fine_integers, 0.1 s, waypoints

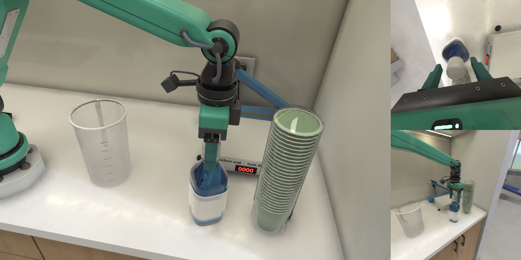R 530 -11 193, 0 0 -100, -8 100 0, 68. Camera 566 -431 553, -13 79 -59, 98 18 3
52992,-1116,19268,1220,-31376,-2,6795

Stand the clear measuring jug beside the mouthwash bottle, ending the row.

52566,-1031,22571,1363,-31366,-2,6795
